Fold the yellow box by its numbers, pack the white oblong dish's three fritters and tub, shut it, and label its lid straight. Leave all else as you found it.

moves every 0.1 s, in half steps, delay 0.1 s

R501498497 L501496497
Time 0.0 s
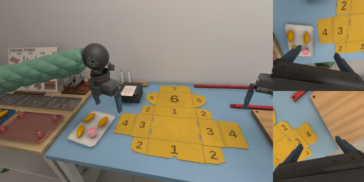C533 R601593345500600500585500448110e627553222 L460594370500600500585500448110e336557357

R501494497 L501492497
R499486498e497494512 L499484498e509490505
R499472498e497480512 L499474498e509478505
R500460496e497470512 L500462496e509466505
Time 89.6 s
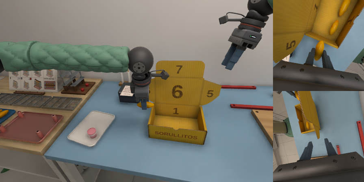C533 R577563379467594495523513596040e622515257 L505598372502599516486517402024e381529362

L583548495502514499500
L543574503502506499500e558550497
L514588512e535556496
L502586510e522556495
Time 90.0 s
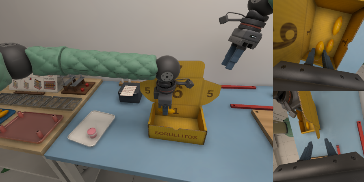C533 R577563379467594495523513596040e622515257 L521611372503599517478517404024e394537362

L496570506e515548496
L496546502e514534496
L497524499
hold
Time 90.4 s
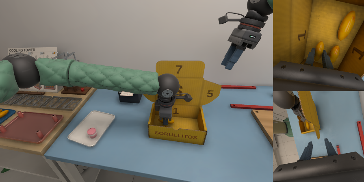C533 R577563379467594495523513596040e622515256 L521625373503598517478517404024e395543361

hold
hold
hold
hold
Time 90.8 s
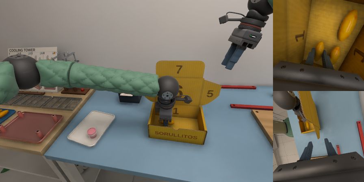C533 R577563379467594495523513596040e622515257 L521625373504598517478517404024e395543361

L497498499
L496498500
hold
L497498499
hold
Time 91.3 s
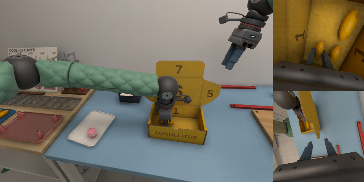C533 R577563379467594495523513596040e622515257 L521625373504598517478517404024e395543361

hold
L497498499500500500517
hold
hold
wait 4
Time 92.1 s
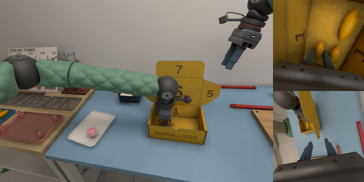C533 R577563379467594495523513596040e622515257 L521626373504598517478517404041e395543361

hold
L498470494
L495420489
L488386488e491450504
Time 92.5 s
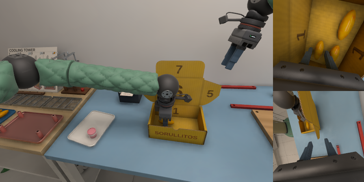C533 R577563379467594495523513596040e622515256 L521618372504598517478517404041e394540362

L473384488e482444503
Re490506517 L441410495e451458502
L401452503e417482499
L376484510e393498494
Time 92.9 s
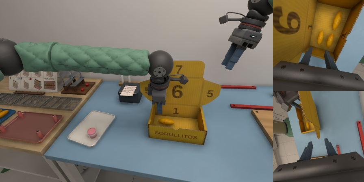C533 R577563378467594495523513596040e622514257 L509600371504598517478518404041e381529362

L366492512e382500488
L366496507e383504481
L368494502e381506475
L373496493e386506468
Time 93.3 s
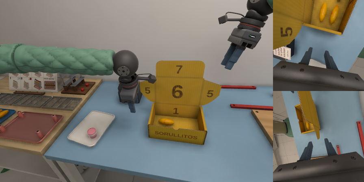C533 R577563379467594495523513596040e622514256 L480599373504598517478518404041e352528357

L375498482e388504463
L375502473e390508458
L373510463e387510450
L384530458e397516448
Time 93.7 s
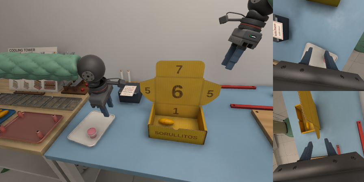C533 R577563379467594495523513596040e622514256 L453600367504598517478518404041e326528347

L396556460e416528451
L426554471
L463528485
L494504496
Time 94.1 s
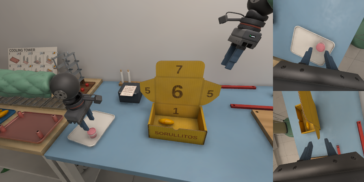C533 R577562379467594495523513596040e622515257 L437610361504598517478518404041e311532338

hold
hold
hold
hold
